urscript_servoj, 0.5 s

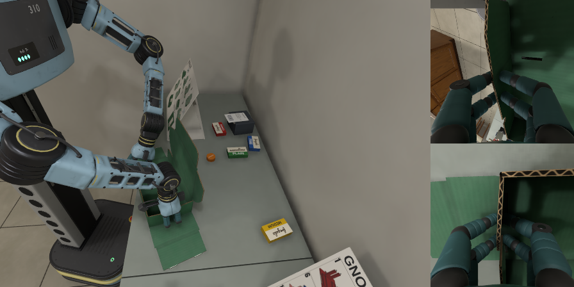R joints 58 13 -103 48 76 -55 -81, 495 -130 815, 0 -2 -100, -57 82 -2, 0, tips 18 -10 129, 19 5 128, -19 7 128, -19 -8 128. L joints 54 26 -104 87 84 -44 -93, 319 -2 858, -23 -42 -88, 80 43 -41, 0, tips 19 3 124, 19 -9 128, -19 -9 127, -19 4 125. Torso joints 880. Base. Camera 662 -506 1524, -8 75 -66, 98 17 8
servoj([1.0040, 0.2271, -1.7998, 0.8384, 1.3255, -0.9628, -1.4149]) # right
rq_move(255) # right
set_thumb([0.018, -0.010, 0.129]) # right
set_index([0.019, 0.005, 0.128]) # right
set_middle([-0.019, 0.007, 0.128]) # right
set_ring([-0.019, -0.008, 0.128]) # right
servoj([0.9410, 0.4577, -1.8162, 1.5102, 1.4724, -0.7709, -1.6254]) # left
rq_move(255) # left
set_thumb([0.019, 0.003, 0.124]) # left
set_index([0.019, -0.009, 0.128]) # left
set_middle([-0.019, -0.009, 0.127]) # left
set_ring([-0.019, 0.004, 0.125]) # left
set_torso([0.880])
set_base([0.000, 0.000, 0.0000])

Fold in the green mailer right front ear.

servoj([0.9861, 0.2060, -1.7948, 0.7962, 1.3373, -0.9509, -1.4409]) # right
set_thumb([0.018, -0.008, 0.128]) # right
set_index([0.019, 0.001, 0.126]) # right
set_middle([-0.019, 0.002, 0.126]) # right
set_ring([-0.019, -0.001, 0.126]) # right
servoj([1.0805, 0.6031, -1.8764, 1.8076, 1.2352, -0.8742, -1.2577]) # left
rq_move(244) # left
set_thumb([0.019, 0.006, 0.124]) # left
set_index([0.019, -0.014, 0.129]) # left
set_middle([-0.019, -0.013, 0.127]) # left
set_ring([-0.019, 0.009, 0.126]) # left
set_base([0.000, 0.000, 0.0002])
